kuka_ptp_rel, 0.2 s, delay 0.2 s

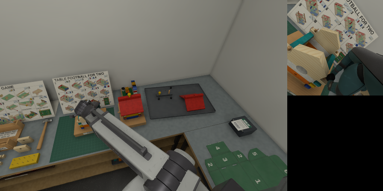R joints -14 83 39 -30 -58 42, 649 79 167, -4 -12 -99, 94 -34 0, 0, tips 15 33 122, 16 61 122, 7 32 75, -8 29 68, -17 31 60. Torso joints 713. Base. Head -36 46. Camera 19 125 912, 56 -40 -72, -58 -81 0

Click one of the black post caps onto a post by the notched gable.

SET_thumb({thumb_x 1.2, thumb_y -0.2, thumb_z 0.4})
SET_ring({ring_x 0.2, ring_y -0.1, ring_z -1.5})
